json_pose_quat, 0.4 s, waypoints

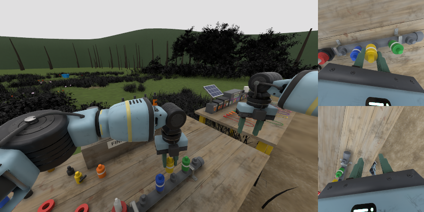R 602 -382 229, 0 -1 -100, -32 -95 1, 45. L 525 -43 135, 0 0 -100, 19 -98 0, 32. Base. Camera 217 -1 499, 93 0 -37, 0 -100 0
{"right": {"position": [0.602, -0.382, 0.229], "rotation": [0.006, 0.987, -0.163, -0.001], "gripper": 0.045}, "left": {"position": [0.525, -0.043, 0.135], "rotation": [0.000, 0.995, 0.097, -0.002], "gripper": 0.032}, "base": [0.000, 0.000, 0.000]}

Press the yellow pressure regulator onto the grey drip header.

{"right": {"position": [0.602, -0.381, 0.229]}, "left": {"position": [0.519, -0.061, 0.126], "rotation": [0.003, 0.995, 0.099, -0.002], "gripper": 0.000}, "base": [-0.001, 0.000, 0.000]}
